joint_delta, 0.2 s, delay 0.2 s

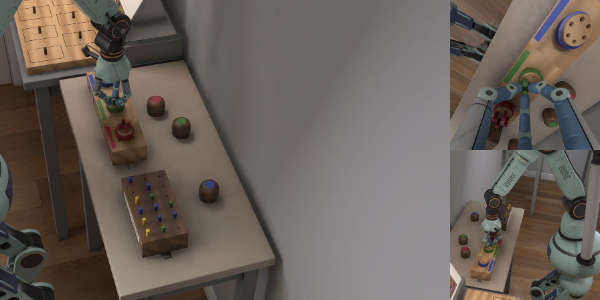R joints -20 21 121 -6 31 18, 367 138 97, 0 0 -100, 99 12 0, 12, tips 0 -15 147, 12 7 147, -12 7 146. Torso joints 271. Base. Camera 84 -1274 1427, 28 63 -72, 94 -33 7

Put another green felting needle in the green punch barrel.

R500490499502511499503t500499500i501501500m499501500 B500500500
